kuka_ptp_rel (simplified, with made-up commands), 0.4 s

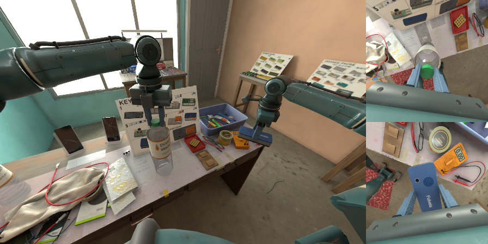R joints 81 75 -74 97 88 -96 154, 434 -432 178, 1 0 -100, 74 -67 0, 57. L joints 110 9 -92 79 109 -95 50, 460 -15 288, -1 0 -100, -34 -94 0, 30. Torso joints 327. Base. Head -14 36. Camera 114 -21 531, 78 -20 -59, -24 -97 0

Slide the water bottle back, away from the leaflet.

R: GRIP(45.0)
L: PTP_REL {A1 -0.71, A2 -0.17, A3 -0.27, A4 0.75, A5 -0.55, A6 0.79, A7 0.73}
L: GRIP(20.0)
